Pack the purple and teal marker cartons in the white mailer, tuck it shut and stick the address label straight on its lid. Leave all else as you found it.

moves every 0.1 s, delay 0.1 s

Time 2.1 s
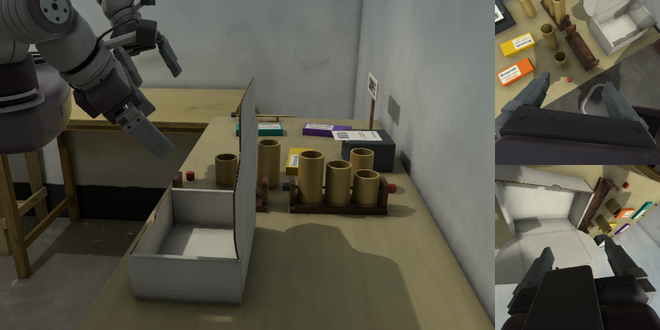C521 R470549415544576548461468586094e428439402 L456545502550577461430509429094e399439513

hold
B500503498
B502509493
R499499502 B503518486
B505528478
B507537472
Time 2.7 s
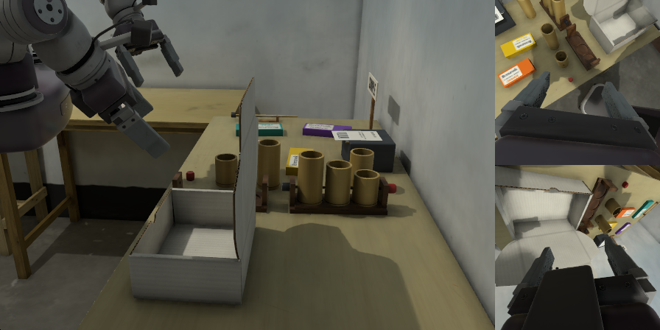C521 R467549419546576546464468588094e424439408 L457545506548578459427509432094e400439520

B508545466
B510551461
L500499501 B511556456
R501500500 B512560453
L500500501 B513564451
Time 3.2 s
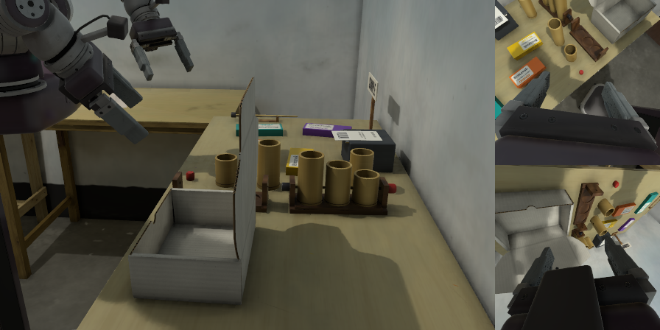C521 R457549436552576539478468592094e414439431 L461545524541577452418509444094e407439546

B514566449
B514566449
B513565450
B512562452
B512559454
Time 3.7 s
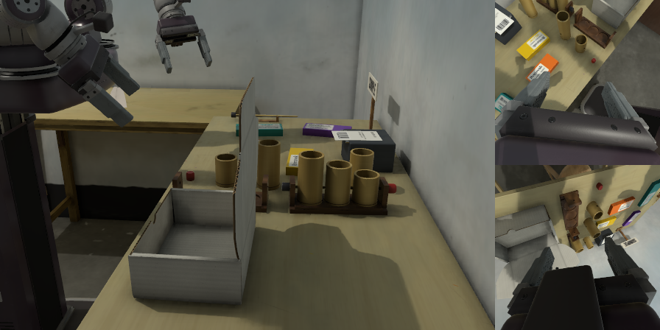C521 R450549459559576528497468595094e406439462 L470545545531577445408509461094e421439576

B511554458
B509548463
B508541468
B506533475
B504524481
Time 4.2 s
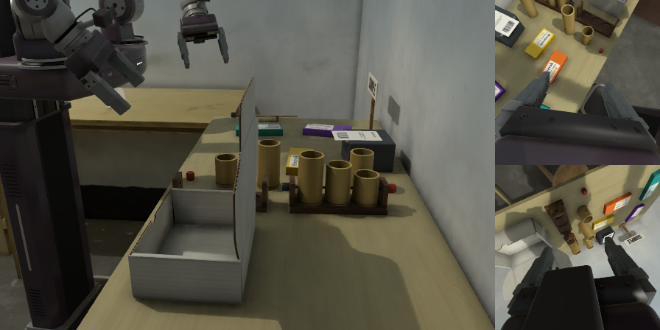C521 R447549476562576519509468594094e404439485 L479545558523577441404508474094e435439595

B503515488
hold
hold
hold
hold
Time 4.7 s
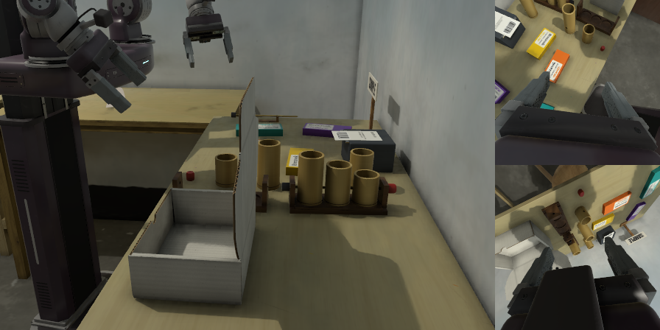C521 R447549477562576518511468594094e404439488 L481545559522577441403509476094e437439598

hold
hold
hold
hold
R516504506499499502500 L516507506501494501500e516503499
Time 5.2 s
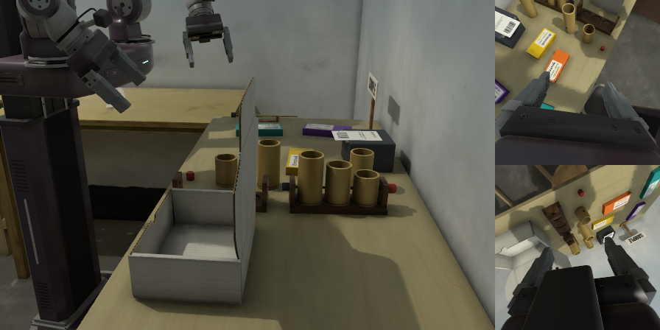C521 R447549478562576518511468594094e404439488 L481545559522577441403509476094e437439598

R534509512498498505500 L532515513502488502500e530508499
R544511515498497507500 L542521518502485502500
R547511517498497507500 L547523520503483502500
R547511518498496506500 L547522520503482502500
R547512518497496506500 L546521520502482502500
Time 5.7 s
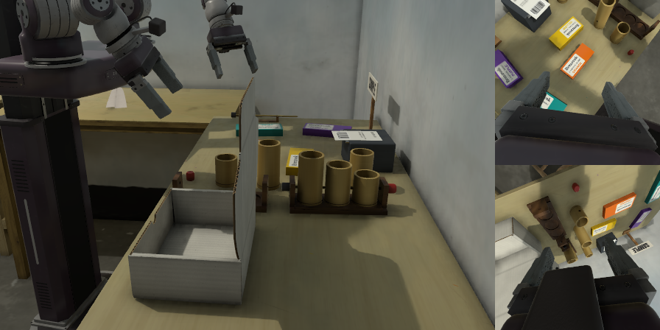C521 R470556485551584518510473596094e420443490 L503556568533581451413506451094e455447598

R546512520496497506500 L546521520502481501500
R544512523494497505500 L546522521502481501500
R542513525492496505500 L546522522502481501500
R541513528491496504500 L546521522502481501500
R539513532490496500500 L545520521501481501500
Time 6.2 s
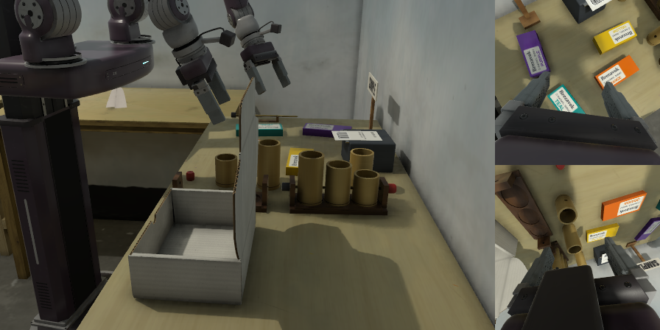C521 R494564497539591510505487599094e441449498 L529569578544584467435504424094e472459599

R533512535489496497500 L544519520501482500500
R522509534491497494500 L537516517501485500500
R513507531494498491500 L530513514501487500500
R509506529495498490500 L527511513501488500500
R504506528497498491500 L524509511500490499500
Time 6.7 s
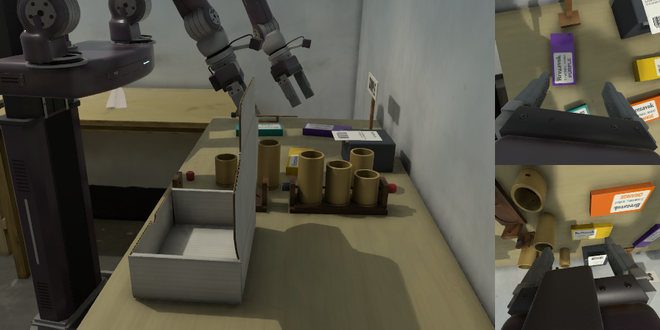C521 R507570515549587498500503600094e436465512 L549579587549585480457503410094e483471599

R500505528500498492500e480524509 L521508509500492499500
R498505527501498493500 L518506508501492500500
R497505528501498493500e490514509 L516506507501493500500
R491506536501498494500e496507514 L510503504500496499500
R485507546502499496500e498505520 L504500502500498499500
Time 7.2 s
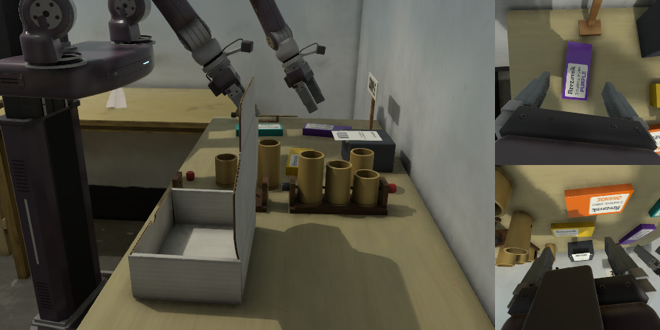C521 R506574532560580499497504600094e428474518 L558583591551585486469503405094e488477599

R481507549e501503525
R480508549e506500530 L499498500e499500500
R481508550e508499534 Le498501500
R483508550e506502535 Le498501500
R487508551e504507535 Le499501500
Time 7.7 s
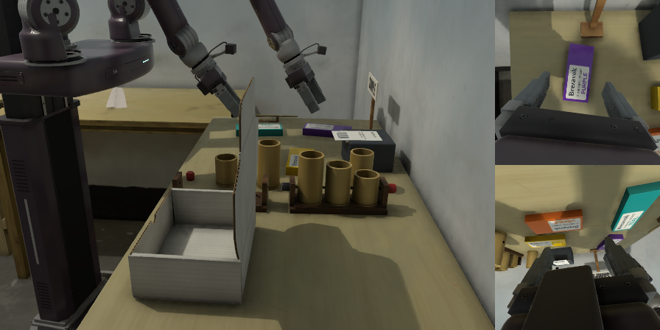C521 R496579562561579499497503600094e431475536 L558583591551585487469504405094e488478599

R491508551e504511535 Le499501500
R500509551
R509509550
R514508543501499500500
R515506534
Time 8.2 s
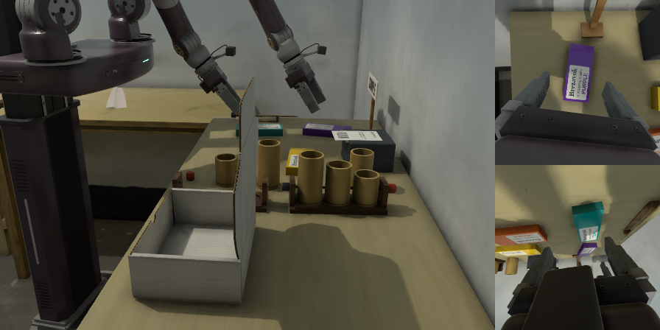C521 R499584587561579499497503600094e436483554 L558583591551585487469504405094e487478599

R509503520
hold
hold
hold
hold
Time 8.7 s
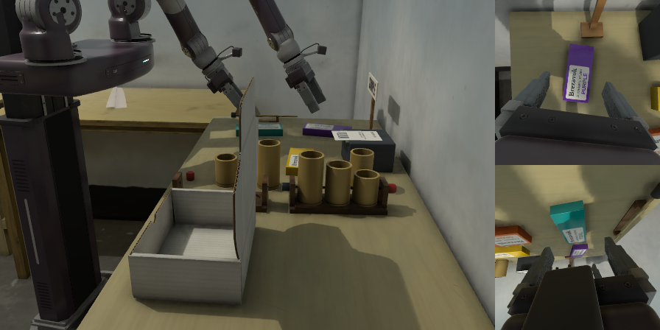C521 R501584592561579500496503600094e437486557 L558583591551585487469504405094e487478599

hold
hold
L498498499
R499498499
hold
hold
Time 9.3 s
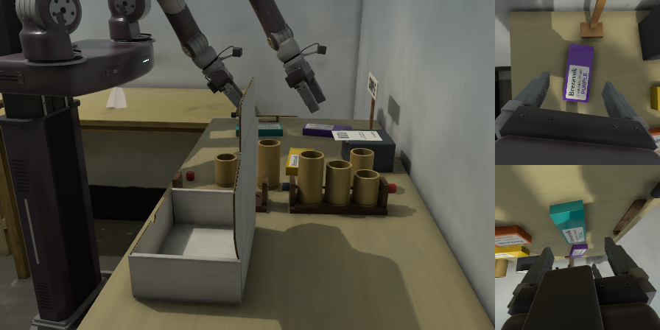C521 R501584592561579500496502600094e437485557 L558583591551585487469504405094e487478599

hold
R505511497 L504514496498499501500
R512522494501501499500 L509529493497497501500
R516526493502501499500 L511531493
R515525493502501500500 L511524494499499500500
R512520495 L510519495
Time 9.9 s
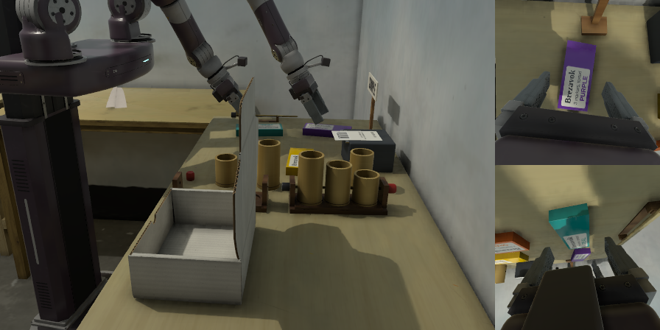C521 R507594590562579501498501600094e442496557 L562594589550585486472500404094e493490598

R509515497 L509516496
R509513498 L505508498
R509512499 L501502499
R505507500
R501502499500500499460 L499499499500500499460
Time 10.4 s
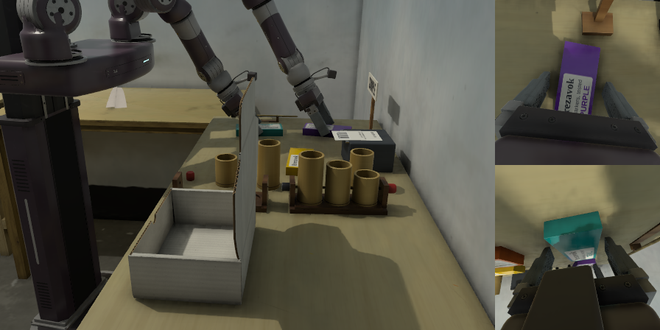C521 R513603589561579501498501600094e446504557 L566601588550585485472500404094e495495597

L499498499
L498498499500500500500
hold
R499496500 L499497500
R499483500 L498484501500501500500
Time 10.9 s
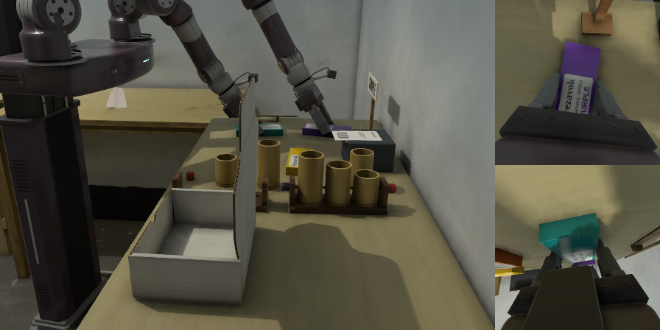C521 R513603589562579501498501600061e445503557 L566600588551585485472500404061e495495597

R499467499500499500490 L496470504500504499490
R497456495499497502500 L492466511500512499500
R496454489497493504500 L487468517501519498500
R495466476495485506500 L482473518501526498500
R494479463494477508500 L479476514501531498500
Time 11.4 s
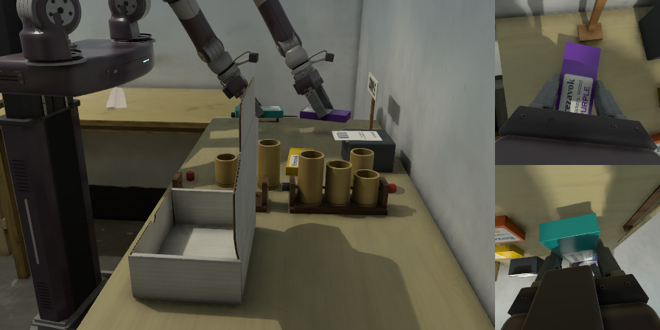C521 R512584586559581504489503599061e445482550 L562585594549584475452502412061e492480606

R492486454494472508500 L475481505502533498500
R490488450496469507500 L473485497502534498500
R489489449498467506500 L469488489501534499500
R489489450500467505500 L464490484501534501500
R489489450503467503500 L459491480501534502500
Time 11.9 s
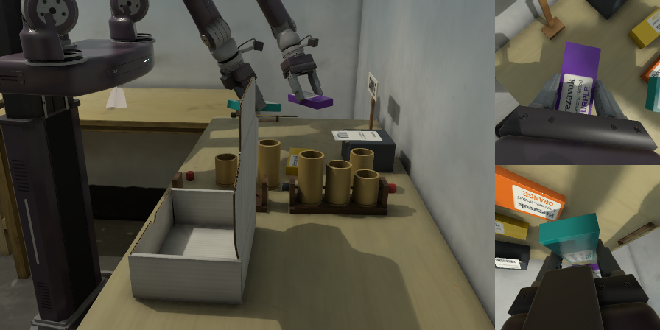C521 R507576558537588529432504573061e448468527 L546577592525584452407507464061e489474613

R488489451506468501500 L456489478500534503500
R489488454508470498500 L455487479500531504500
R490489458509474497500e509502462 L457486482500526504500e497494494
R492491467508480497500 L464487487500520504500
R494493477507485497500 L473489491500515503500
